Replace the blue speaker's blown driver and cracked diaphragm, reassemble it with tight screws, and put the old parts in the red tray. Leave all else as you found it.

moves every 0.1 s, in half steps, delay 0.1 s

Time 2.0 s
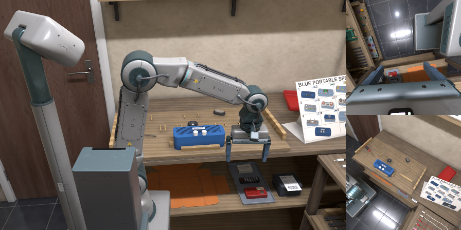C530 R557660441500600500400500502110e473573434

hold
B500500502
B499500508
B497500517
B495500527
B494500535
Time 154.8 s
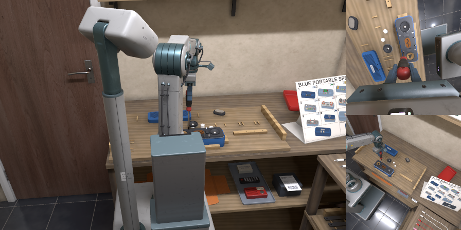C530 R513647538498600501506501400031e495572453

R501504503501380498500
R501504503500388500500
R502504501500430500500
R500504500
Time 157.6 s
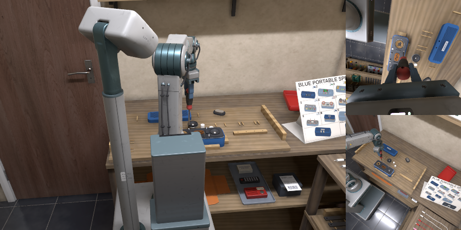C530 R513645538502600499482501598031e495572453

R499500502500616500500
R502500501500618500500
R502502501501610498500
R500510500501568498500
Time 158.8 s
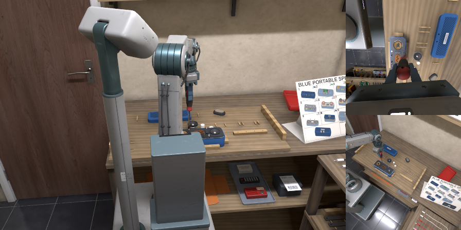C530 R513647538502600500467500594031e495572453

R501504498498382499500
R501504498498382499500
R503504499498380499500
R503504499498380499500
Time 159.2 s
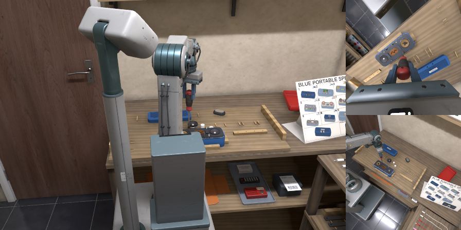C530 R513647538501600502403501524031e495572452

R503504499498380499500
R502504501498380499500
R502504501498382499500
R503504499500382500500
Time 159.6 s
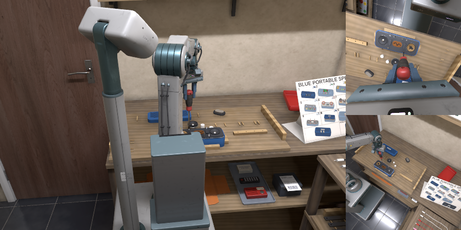C530 R513647538499600502414500449031e495572452

R503504499501380498500
R500504500501380498500
R501504503499382497500
R501504503498382499500
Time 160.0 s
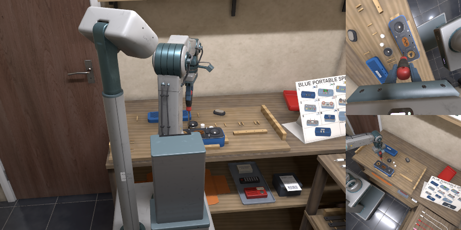C530 R513647538498600501484501401031e495572453

R502504501500380500500
R500504500501380498500
R500504500501388498500
R502504501500430500500
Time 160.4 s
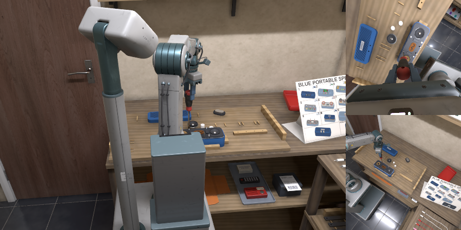C530 R513647539498600499573501431031e495572454

R502504501500474500500
hold
hold
R500494500
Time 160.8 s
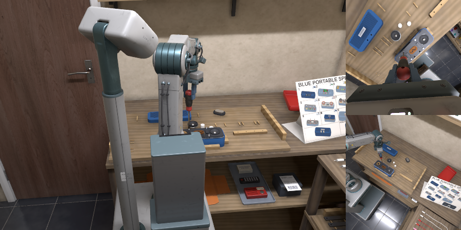C530 R513647539498600499580501440031e495572455

R500486500500508500500
R501486498501548498500
R501492498501592498500
R500498500500614500500
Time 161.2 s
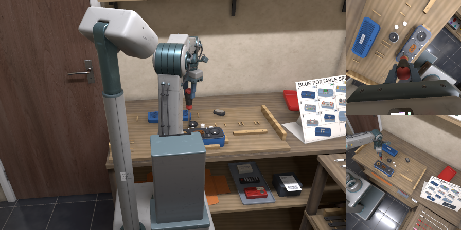C530 R513645538499600500563501422031e495572454

R500500500499618502500
R501500498500616500500
R501498498500616500500
R499498497500618500500
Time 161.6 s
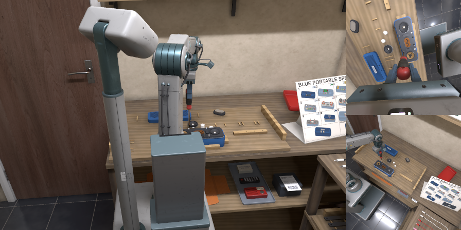C530 R513645538499600501480501402031e495572452

R498500499500618500500
R498500499500616500500
R500500500500616500500
R500500500500618500500
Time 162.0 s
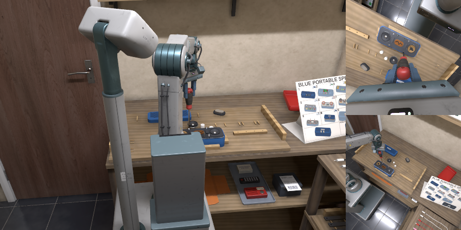C530 R513645538501600502407501463031e495572451

R498500499500618500500
R498500499500618500500
R500498500500618500500
R499498502500618500500
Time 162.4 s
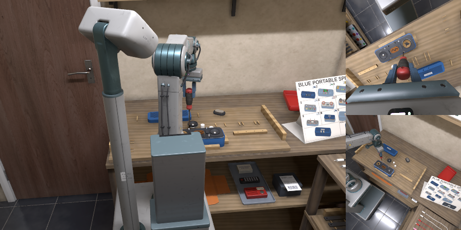C530 R513645538502600501408501538031e495572451

R499500502500616500500
R499500502502616501500
R499500502502618501500
R500500500500618500500
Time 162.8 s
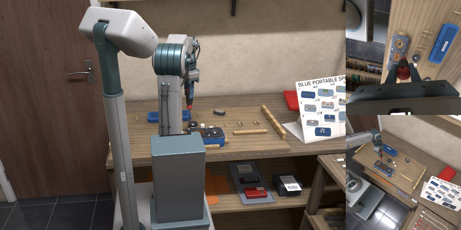C530 R513645538502600500471501596031e495572452

R500500500500618500500
R499498502500618500500
R501500503500610500500
R502510501500568500500
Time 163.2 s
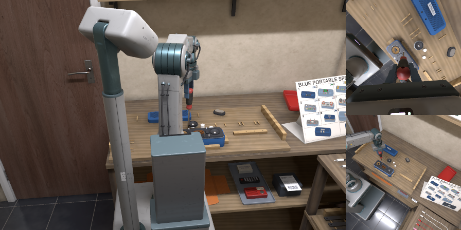C530 R513645539501600498555501584031e495572454

R501518498500516500500
R500514500500454500500
R498506499500408500500
R498504499500386500500
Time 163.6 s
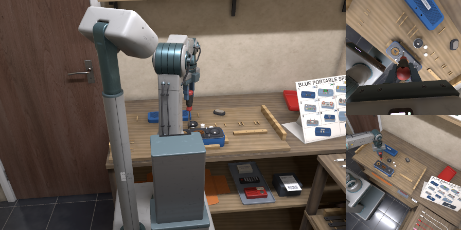C530 R513647539502600499542501591031e495572454

R499504497500380500500
R501504498500380500500
R501504498500382500500
R500504500498382499500
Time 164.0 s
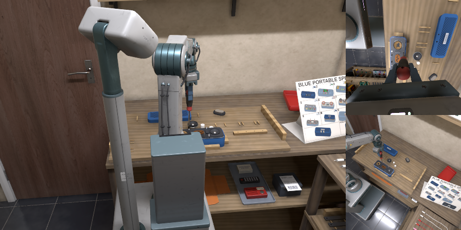C530 R513647538502600501467500594031e495572453

R500504500498380499500
R503504499498380499500
R503504499500382500500
R503504499498382499500
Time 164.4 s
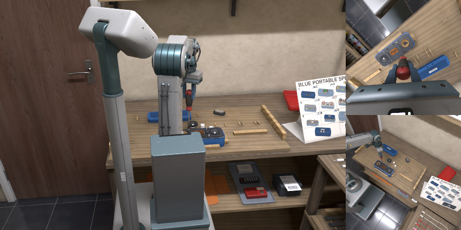C530 R513647538501600502406500534031e495572452

R500506500498380499500
R503506499498380499500
R503506499500382500500
R502506501500382500500
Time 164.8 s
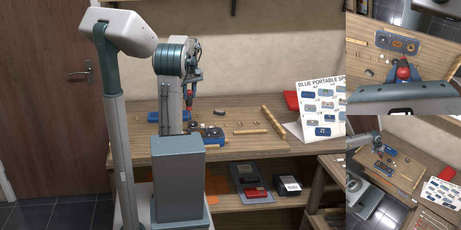C530 R513647538499600502414501449031e495572452

R502506501499380497500
R501506503499380497500
R502506501500382500500
R502506501500382500500
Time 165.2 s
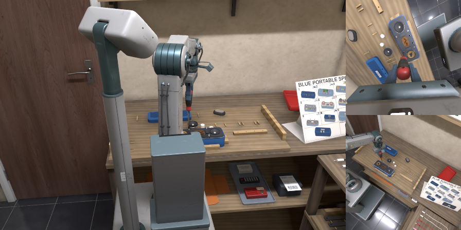C530 R513647538498600501495501400031e495572453

R500506500501380498500
R499506502501380498500
R499506502500390500500
R501506503500430500500
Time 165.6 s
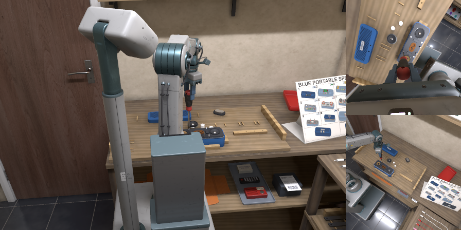C530 R513647539498600500566501425031e495572454

hold
R500506500501494498500
hold
hold
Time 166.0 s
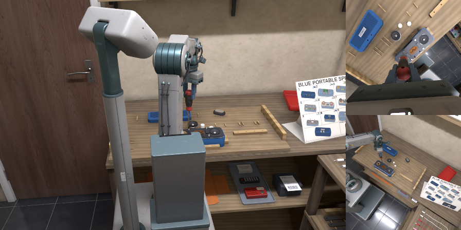C530 R513647539498600499580501440031e495572454

R500480500500500500500
R496458499501504498500
R475458497507516493500
R448478498512530489500
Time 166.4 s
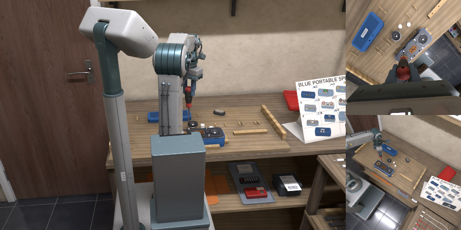C530 R511641539501600501577500436031e495572451

R424498501517542482500
R410510504519552476500
R402518508517554475500
R404522512515554474500
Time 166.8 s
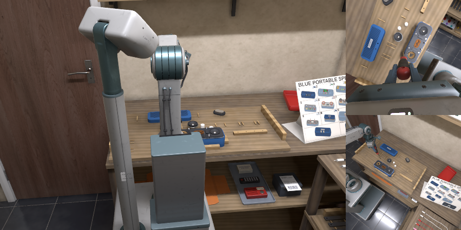C530 R495641539516598510554500416031e493572446

R408528517511552474500
R408532521508550474500
R410536525506550473500
R413540528504550473500
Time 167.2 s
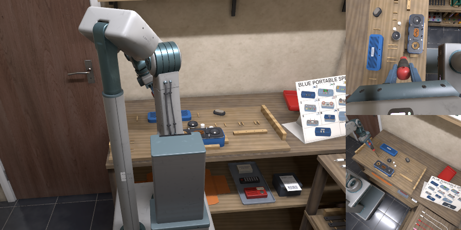C530 R472649544542591505514500401031e487574464

R419544529501548474500
R424550530500544476500
R435558524499528484500
R448562515499512494500
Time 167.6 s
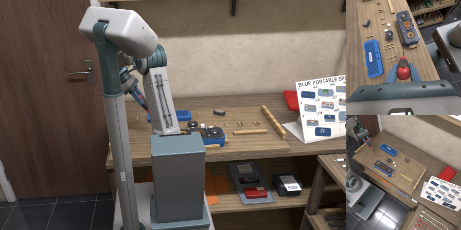C530 R457658549556583491485500401031e477581484

R472556505
R489548502
R486542503
R472540505
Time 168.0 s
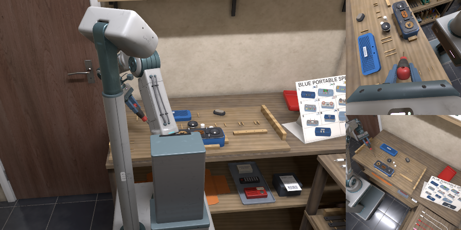C530 R451671551556582490482500402031e470588494

R458544508
R456554508
R458560508
R463564508
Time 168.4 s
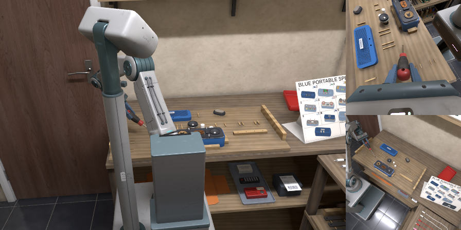C530 R442681552558581489482500402032e463595500

R468566507
R475566505
R481560504
R488552504
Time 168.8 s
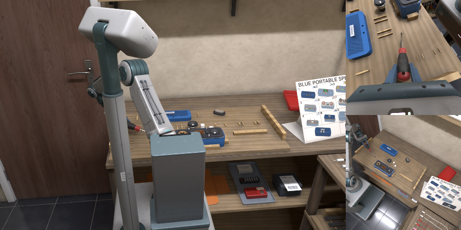C530 R437693553558581489482500402032e458601505

R492542502
R496534499
R498520499
R500508500
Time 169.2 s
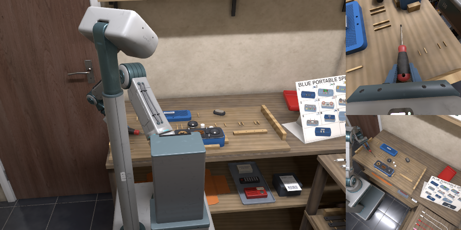C530 R435701553558581490483500401031e455606508

hold
hold
R500502500501502503521
hold
hold
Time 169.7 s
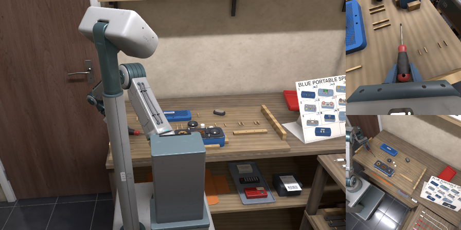C530 R435701553558581490483500402049e455606508

hold
hold
hold
R502470501
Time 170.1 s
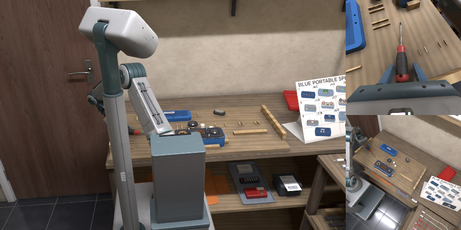C530 R435701553557581490482500402052e455605508

R503440499
R516434494501498506500
R533448491502496508500
R561458486502494511500
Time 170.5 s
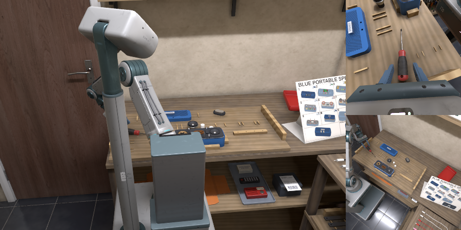C530 R437690553555583491483500401052e461597502

R581466481503494517510
R594472477502492521500
R596478476502490521509
R596484476501490520500
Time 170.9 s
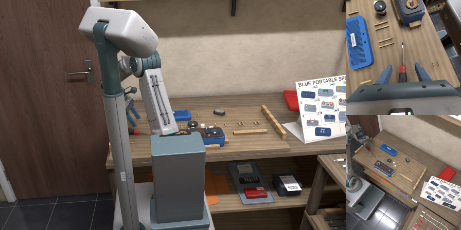C530 R452684549546589494488500401062e473587493

R596486476501492520509
R598488477502492521500
R596490476501492523509
R596492476500490522500
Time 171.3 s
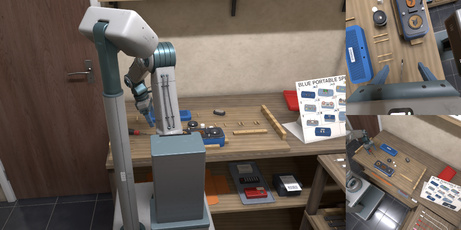C530 R476681543529596499495500400089e489576473

R596492476500490522505
R597494475498490520500
R596496474498490520500
R595500475500490522500
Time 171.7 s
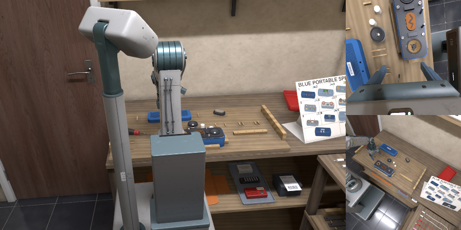C530 R497679538513599500503500400094e494573462

R596502476500492522500
R594506477498494513500
R582514479498496506500
R553528486
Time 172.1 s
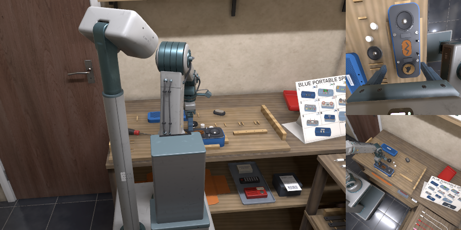C530 R515680533501600500507500400094e497573461

R529540493
R510544500
R503538499
R500524500
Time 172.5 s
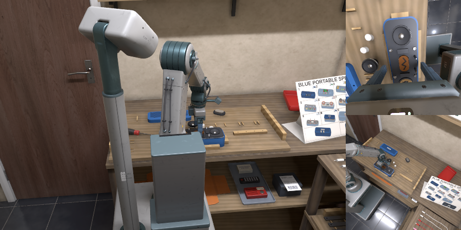C530 R523688531500600500508500400094e501574467

R499510502
hold
hold
R500500500500500500460
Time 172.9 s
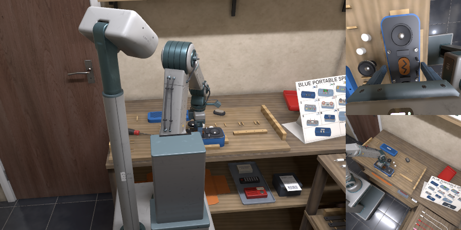C530 R523691531500600500508500400094e501575467

R500500500500500500460
R500500500500500500460
R501500503500500500490
R501500503500500500490
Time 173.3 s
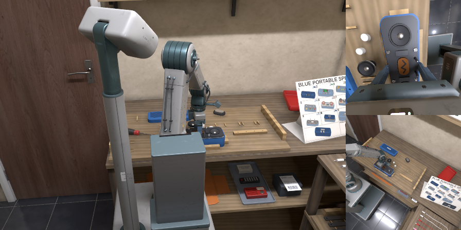C530 R523691531500600499508499400078e501575467

R501500503503500499490
hold
hold
R501500503500500500500
